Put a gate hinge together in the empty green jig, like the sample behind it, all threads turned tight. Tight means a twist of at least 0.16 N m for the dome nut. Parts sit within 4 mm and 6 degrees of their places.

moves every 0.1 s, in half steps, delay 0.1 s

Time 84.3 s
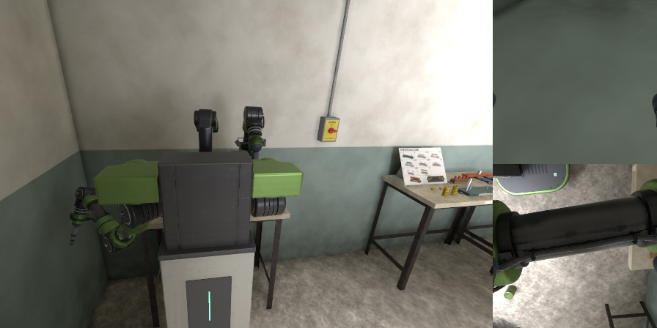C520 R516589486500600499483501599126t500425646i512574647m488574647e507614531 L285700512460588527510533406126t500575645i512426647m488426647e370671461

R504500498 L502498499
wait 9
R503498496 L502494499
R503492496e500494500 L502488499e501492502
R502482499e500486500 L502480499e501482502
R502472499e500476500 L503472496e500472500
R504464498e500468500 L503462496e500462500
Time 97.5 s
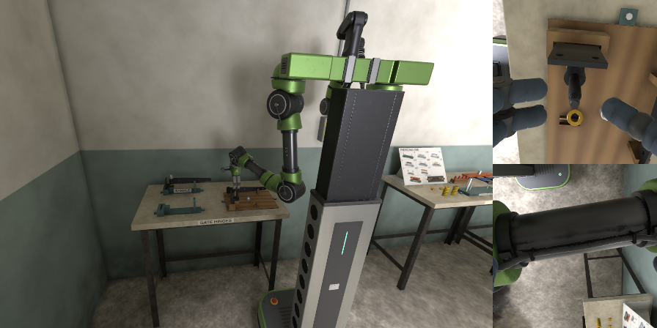C520 R643505560500600499483501599126t500425646i512574647m488574647e633530605 L494646555500600500481500598039t500529629i512472630m488472630e560611482

L504516500
L510534502
L513562502500498500500
L512580501
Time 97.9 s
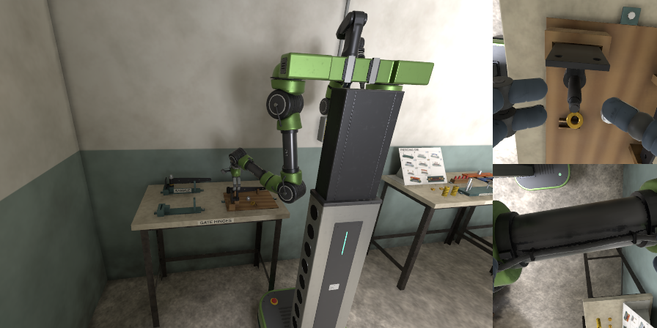C520 R643505560500600499483501599126t500425646i512574647m488574647e633530605 L495650555501600500481500598039t500529629i512472630m488472630e561611481

L506588499
L504584498
L501566497
L501548497
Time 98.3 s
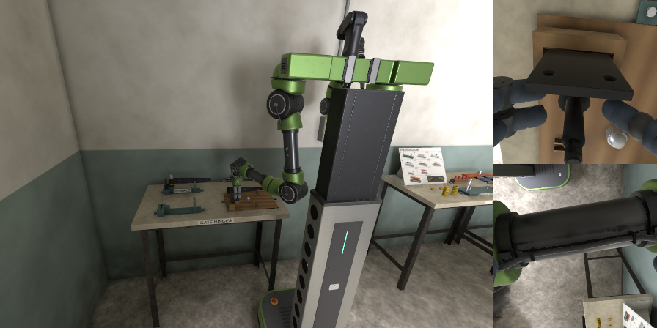C520 R643505560500600499483501599126t500425646i512574647m488574647e633530605 L496664555501600500480501598039t500529629i512472630m488472630e562610479

L501526497501500502500
L501512497
hold
Lt500496500i500504500m500504500
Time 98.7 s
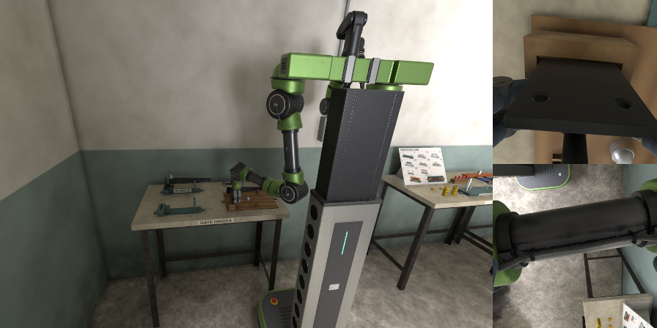C520 R643505560500600499483501599126t500425646i512574647m488574647e633530605 L496669555500600500480500598039t500529629i512472630m488472630e563610479

Lt500495500i500505500m500505500
Lt500495500
Lt500495500i500505500m500505500
Lt500495500i500505500m500505500
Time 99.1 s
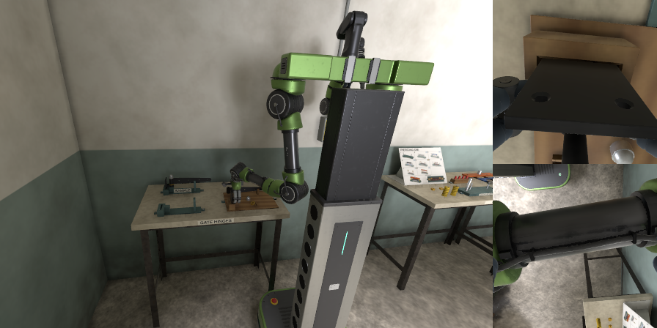C520 R643505560500600499483501599126t500425646i512574647m488574647e633530605 L496669555500600500480500598030t500524629i512477630m488477630e563610479

Lt500495500
Lt500495500i500505500m500505500
Lt500501500i500505500m500500501
Lm500499500
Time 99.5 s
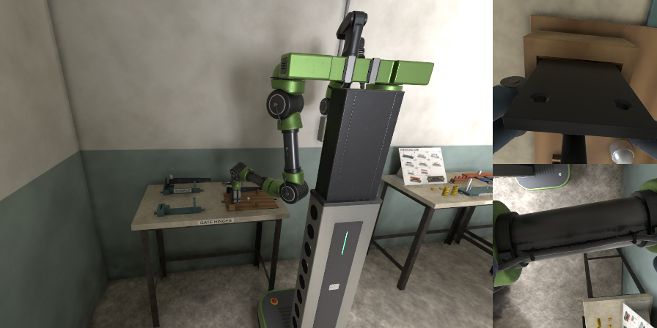C520 R643505560500600499483501599126t500425646i512574647m488574647e633530605 L496669555500600500480500598021t500519630i512482630m488480631e563610479

Lt500496498i500501499m500503499
Lt500487493i500506497m500509496
Lt500481488i500511494m500514493
L502496499t500481487i500513493m500515492
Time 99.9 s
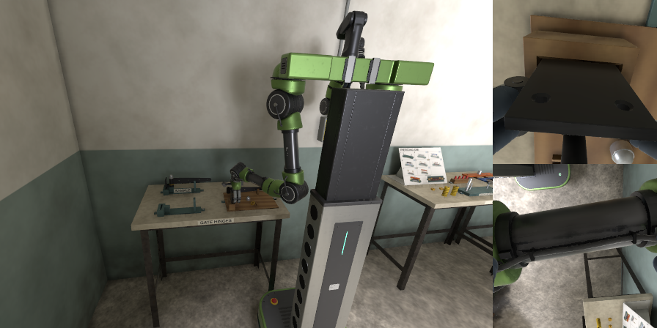C520 R643505560500600499483501599126t500425646i512574647m488574647e633530605 L496669555500600500480500598018t500518629i512484630m488481630e563610479

L502482499t500482489
L502464499t500483490
L500442500i500514493
L502428499t500484490
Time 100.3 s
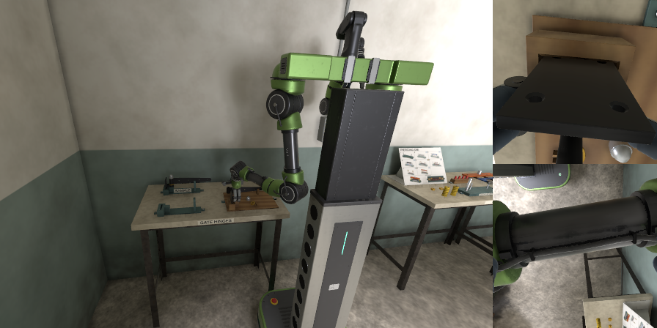C520 R642505560500600499483501598126t500425646i512574647m488574647e633530605 L496667555500600500480500598017t500516628i512484630m488481630e563610479

L502424499
L502436499
L501458497
hold
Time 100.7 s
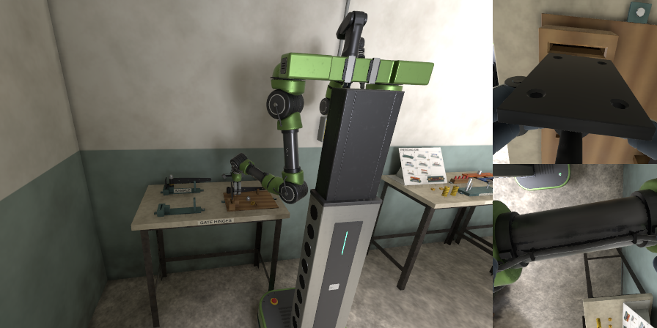C520 R643505560500600499483501599126t500425646i512574647m488574647e633530605 L496655555500600500480500598017t500516628i512484630m488481630e562610479

hold
hold
hold
L486494496
L466492491
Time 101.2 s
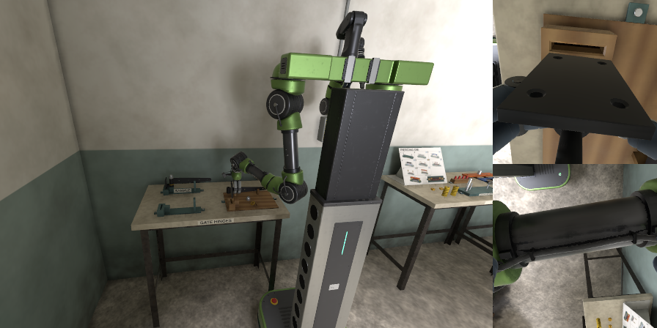C520 R643505560500600499483501599126t500425646i512574647m488574647e633530605 L496654555500600500480500598017t500516628i512484630m488481630e562610479

L434488483
L408484477498500501500
L386482473
L372480469
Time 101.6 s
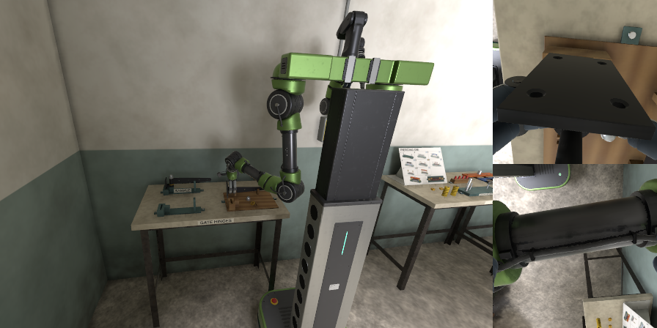C520 R643505560500600499483501599126t500425646i512574647m488574647e633530605 L487653553500600500480500598017t500516628i512484630m488481630e559612485

L367480467496500502500
L367480467
L368482466
L368486466497498504500t500484491i500514491m500516492
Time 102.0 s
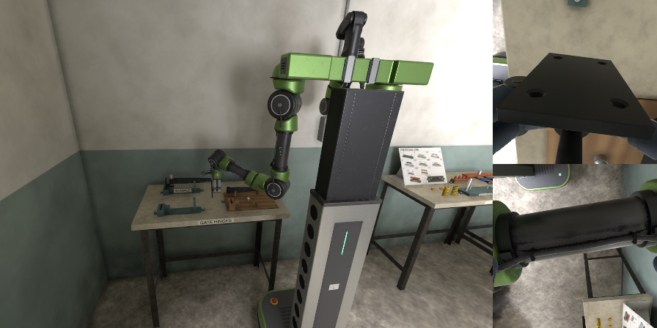C520 R643505560500600499483501599126t500425646i512574647m488574647e633530605 L465651548500600498480502598017t500516628i512484630m488481630e545613495

L367492467
L368498469497498504500
L367504472
L367510472496500502500
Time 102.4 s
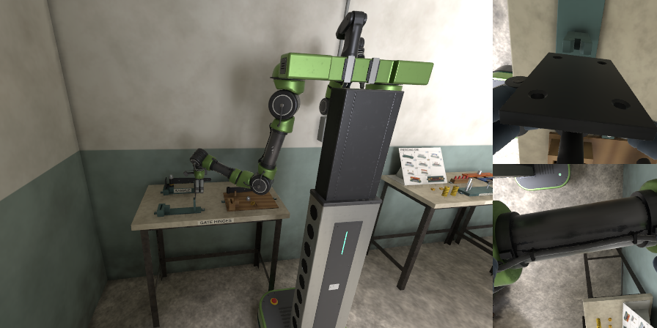C520 R642505560500600499483501599126t500425646i512574647m488574647e633530605 L442650542499600497479503598017t500517628i512484630m488481630e527611501

L369516472
L372520473497500504500
L385522476497498504500
L397520478
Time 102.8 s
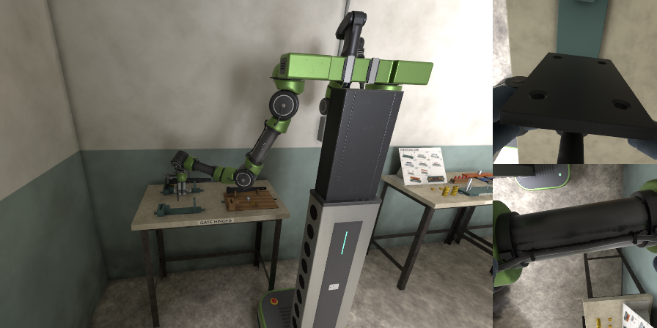C520 R642505560500600499483501599126t500425646i512574647m488574647e633530605 L419653538499600496479504598017t500517628i512484630m488481630e507604503

L417520481
L433520486499500503500
L451522490
L467522493
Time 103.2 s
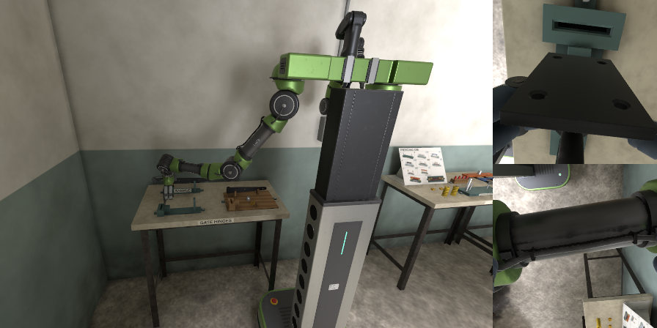C520 R642505560500600499483501598126t500425646i512574647m488574647e634530605 L403658534499600495479505598017t500517628i512484630m488481630e492596504

L483514493
L494506497
hold
hold
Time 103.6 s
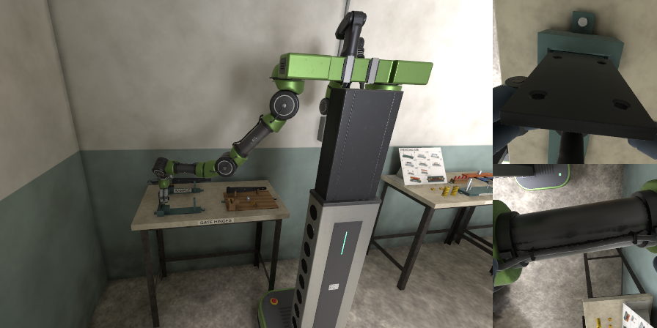C520 R642505560500600499483501599126t500425646i512574647m488574647e634530605 L398662533499600494479505598017t500517628i512484630m488481630e487592504

hold
hold
Lt500485491m500516491
L504492500
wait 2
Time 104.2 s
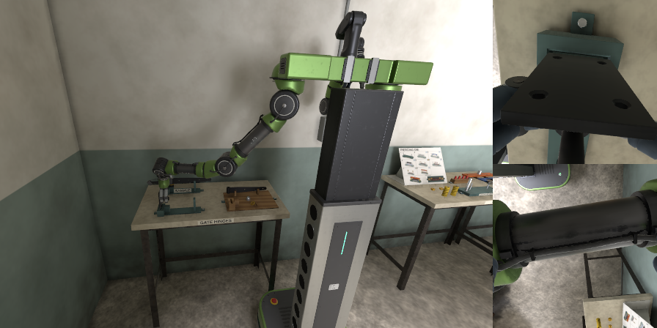C520 R642505560500600499483501599126t500425646i512574647m488574647e634530605 L398662534498600494479505598017t500517628i512484630m488481630e487592504

hold
hold
L503502496503500501500
L503510496505498502500
L502516495
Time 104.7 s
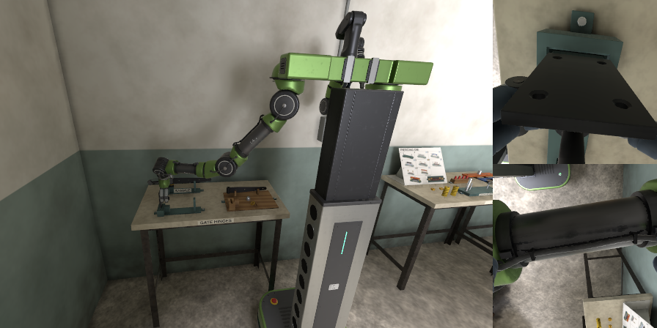C520 R642505560500600499483501599126t500425646i512574647m488574647e634530605 L398662534498600495479505598017t500517628i512484630m488481630e488592504

L503518496
L504524498
L504530498
L504530498
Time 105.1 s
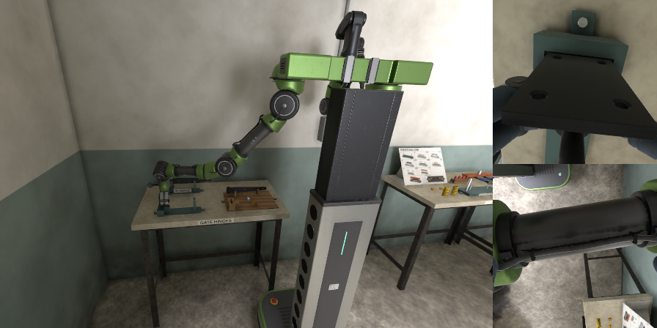C520 R642505560500600499483501599126t500425646i512574647m488574647e634530605 L398666533498600497478503597017t500517628i512484630m488481630e487592504

L502522499
L504512498
hold
Lt500485493i500514491
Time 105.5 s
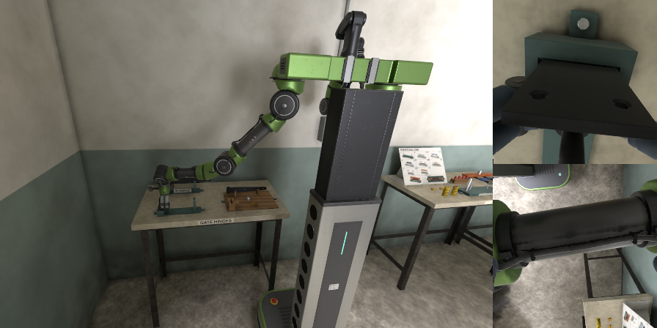C520 R642505560500600499483501599126t500425646i512574647m488574647e634530605 L398671533498600497478503597017t500517628i512484630m488481630e486591504

hold
hold
L502498499t500488494i500511493m500512494
Lt500496498i500504498m500504498
Lt500501500i500499500m500499500
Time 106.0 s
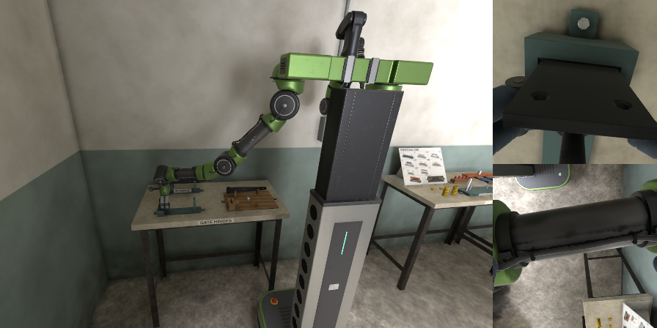C520 R642505560500600499483501599126t500425646i512574647m488574647e634530605 L398671533498600497478503597017t500517629i512484629m488481630e486591504

Lt500502500i500498500m500498500
Lt500503500i500497500m500498500
Lt500504500i500497500m500497500
Lt500506500i500494500m500495500
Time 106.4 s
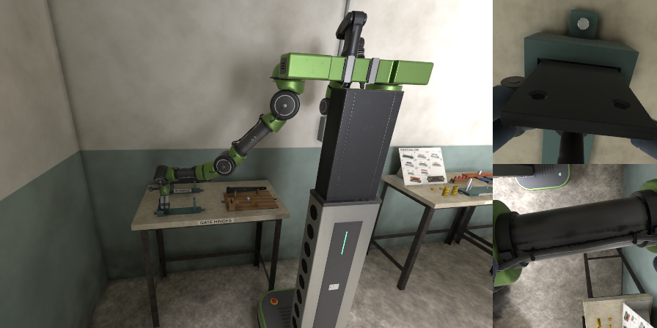C520 R642505560500600499483501599126t500425646i512574647m488574647e634530605 L398671533498600497478503597023t500520629i512481630m488478630e485590504

L504498498m500496500
Lm500499500
hold
L504496500t500504500i500496500m500497500
L517490502
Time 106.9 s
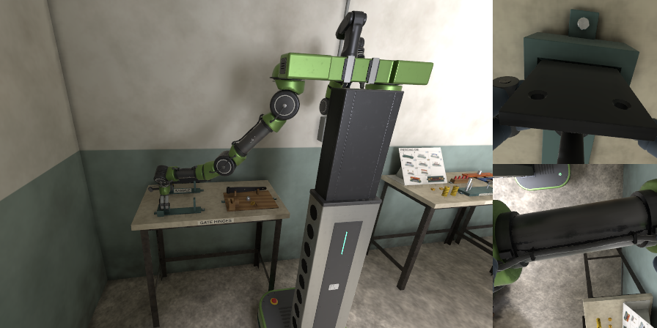C520 R643505560500600499483501599126t500425646i512574647m488574647e634530605 L398671533498600497478503597033t500525629i512476630m488475630e486590504

L532482505
L562468510
L585454515
L610446518
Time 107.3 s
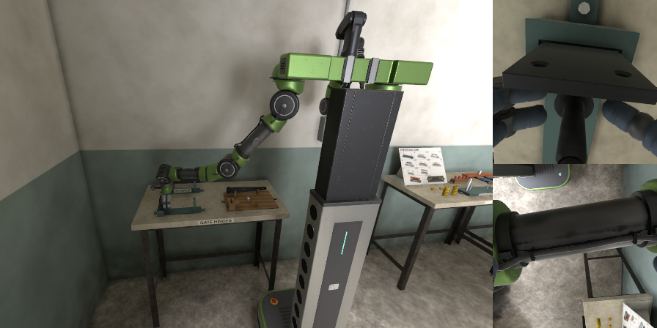C520 R642505560500600499483501599126t500425646i512574647m488574647e634530605 L402669534498600497478503597039t500529629i512472630m488472630e491595504

L622444521
L630450523
L632456527501502497500
L633466528503504494500
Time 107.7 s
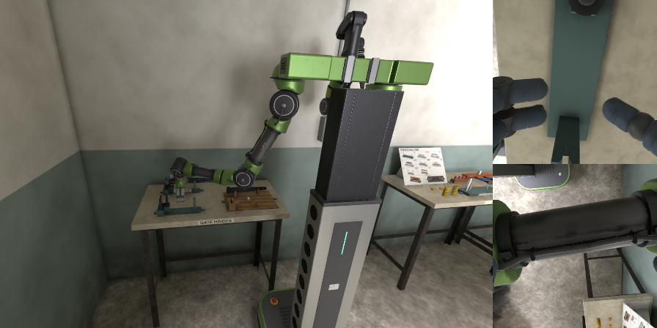C520 R643505560500600499483501599126t500425646i512574647m488574647e633530605 L421660538497600497478503597040t500529629i512472630m488472630e511606503

L635472527504508491500
L635482527506510486500
L636490529508512485500
L636498529508512482500
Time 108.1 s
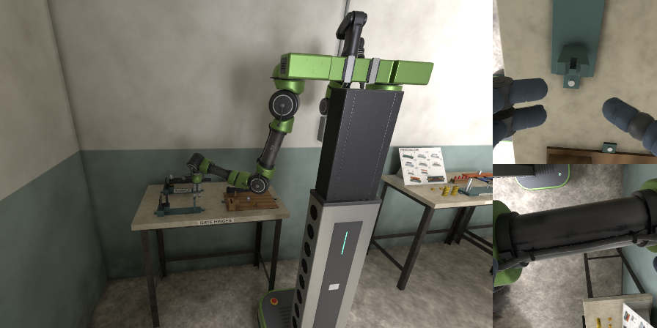C520 R642505560500600499483501599126t500425646i512574647m488574647e633530605 L444655543501600499481501598040t500529629i512472630m488472630e528611500

L637502531510514481500
L635504532509514479500
L634506530509516479500
L634506530508516477500
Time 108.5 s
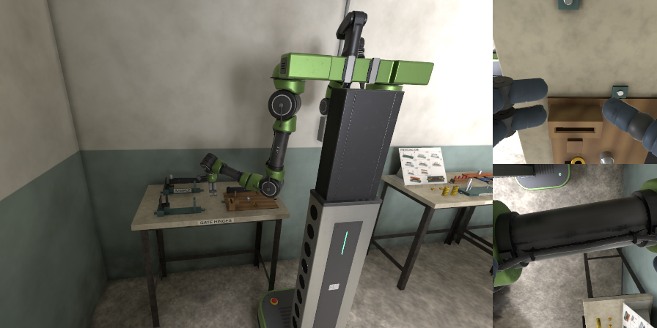C520 R643505560500600499483501598126t500425646i512574647m488574647e633530605 L467655549511599503489498599040t500529629i512472630m488472630e542613496

L634506530508516477500
L632506531508516477500
L632506531507514480500
L630508530507514480500
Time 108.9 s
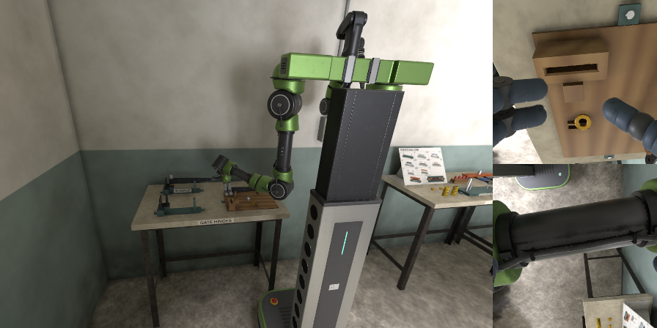C520 R643505560500600499483501599126t500425646i512574647m488574647e633530605 L490656555524597506498494600040t500529629i512472630m488472630e552613491

L623512527507512483500
L608522524506510486500
L590536520504508486500
L568554516503506489500
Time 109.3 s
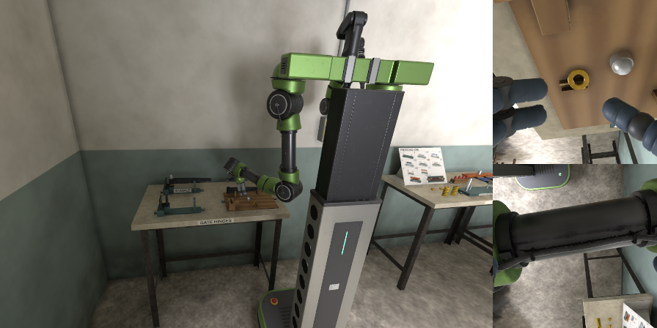C520 R643505560500600499483501599126t500425646i512574647m488574647e633530605 L512658560534594507505491599040t500529629i512472630m488472630e559611484

L547568511502504492500
L525568505
L512558501
L504534498
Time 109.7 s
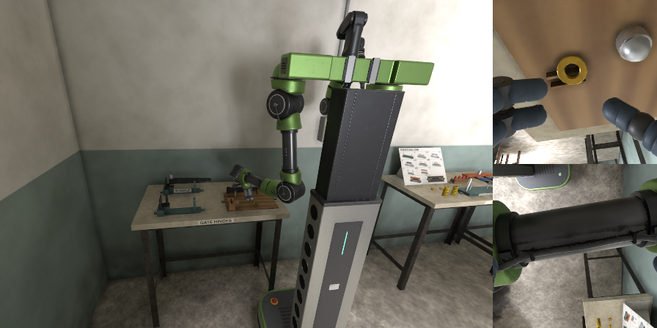C520 R643505560500600499483501598126t500425646i512574647m488574647e633530605 L521669563539592507507489599040t500529629i512472630m488472630e560611481

L501516497
hold
hold
hold
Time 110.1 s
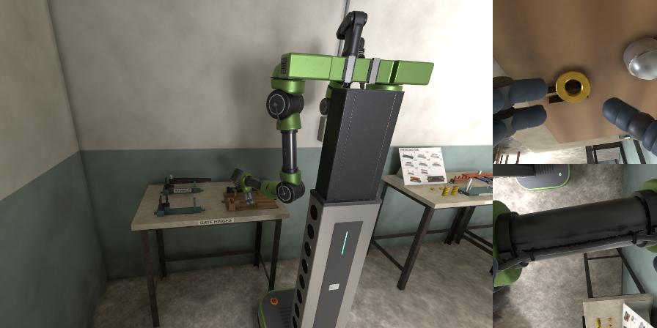C520 R643505560500600499483501599126t500425646i512574647m488574647e633530605 L522673563539592508507489599040t500529629i512472630m488472630e559611481

hold
hold
L499500498
hold
hold
L499500498
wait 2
L504508498498502501500
L506516499
L509522500
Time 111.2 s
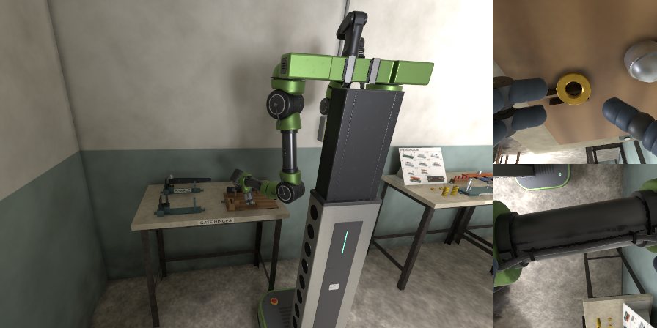C520 R643505560500600499483501599126t500425646i512574647m488574647e633530605 L521674563539592507507489599040t500529629i512472630m488472630e559611481

L509522500499500503500
hold
hold
hold
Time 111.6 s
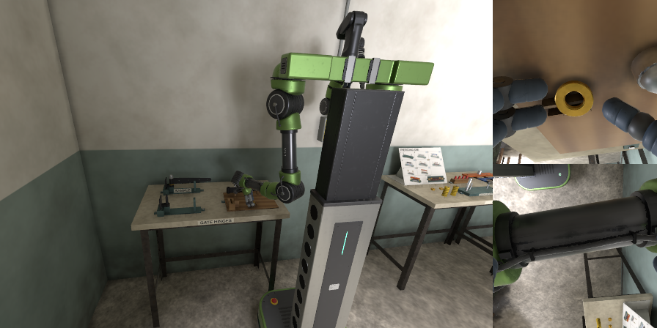C520 R643505560500600499483501599126t500425646i512574647m488574647e633530605 L523677563538592506508490599040t500529629i512472630m488472630e559611481

Lt500496500i500504500m500504500
Lm500505500
Lt500496500i500504500
Lt500496500i500504500m500505500
Lt500496500i500504500m500505500
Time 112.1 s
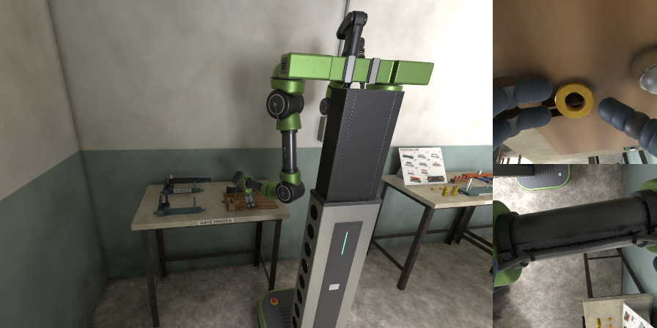C520 R643505560500600499483501599126t500425646i512574647m488574647e633530605 L523678563537593506508490599032t500525629i512476630m488476630e559611481

Lt500496500i500504500m500505500
Lt500496500i500504500m500505500
Lt500496500i500504500m500505500
Lt500496500i500504500m500505500
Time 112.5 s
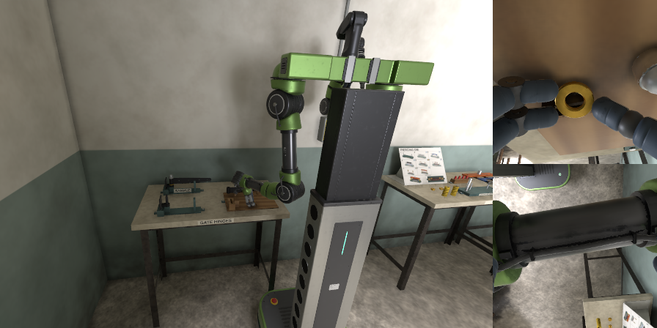C520 R643505560500600499483501599126t500425646i512574647m488574647e633530605 L523678563537593506508490599022t500521629i512480630m488481630e559611481

Lt500500501i500504500m500500501
Lt500499499i500500499m500501499
Lt500497498i500502499m500502498
Li500501499
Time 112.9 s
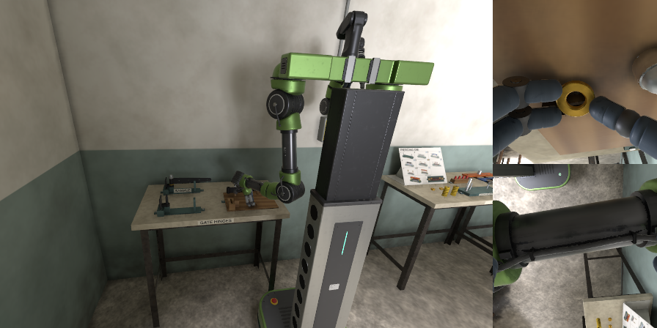C520 R643505560500600499483501599126t500425646i512574647m488574647e633530605 L523677563537593506508490599019t500519629i512482630m488483631e559611481

L502492499i500502499
L502482499m500503499
L502468499
L501458497
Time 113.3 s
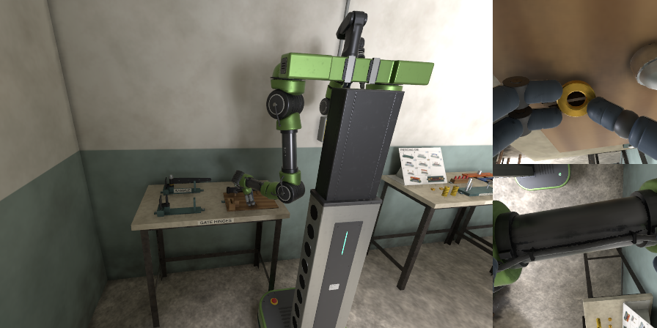C520 R643505560500600499483501599126t500425646i512574647m488574647e633530605 L523676563537593506508490599017t500518628i512483630m488484630e559611481

L501460497t500498499
L501466497
hold
L501488497
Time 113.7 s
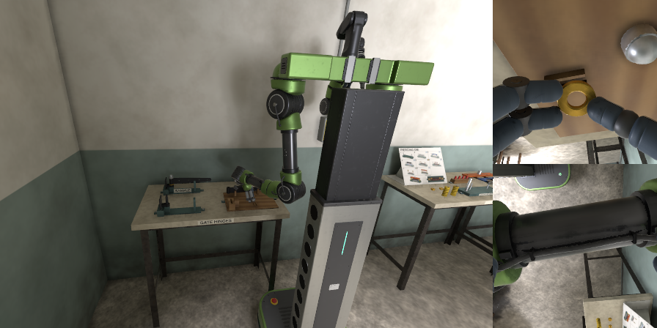C520 R643505560500600499483501599126t500425646i512574647m488574647e633530605 L523670563537593506508490599017t500518628i512483630m488484630e560611480

hold
hold
hold
L486492496
L466484491
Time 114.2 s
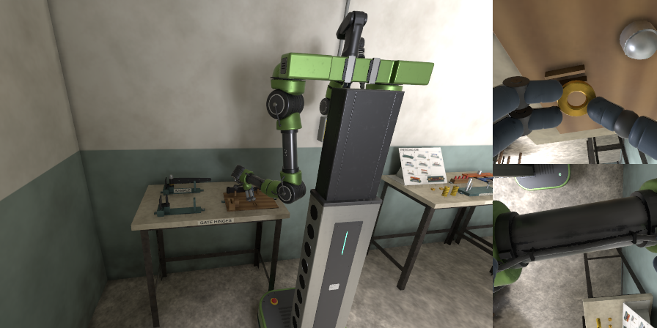C520 R643505560500600499483501599126t500425646i512574647m488574647e633530605 L523669563537593506508490599017t500518628i512483630m488484630e560611480

L435472485500498500500
L411466477499498503500
L387462472501494506500
L374464468500492509500
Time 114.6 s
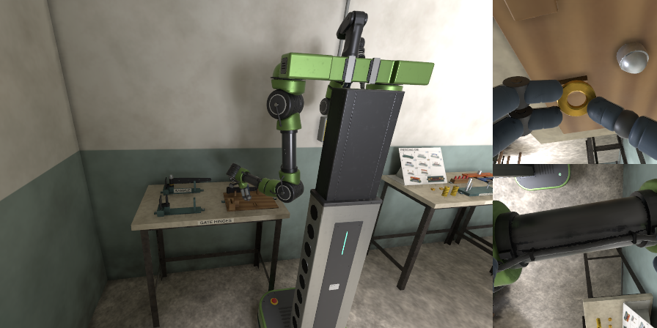C520 R643505560500600499483501599126t500425646i512574647m488574647e633530605 L514665561537593507507490599017t500518628i512483630m488484630e558612484

L367468467499490512500
L366472465499490514500
L366474465497488515500
L366476465497488515500
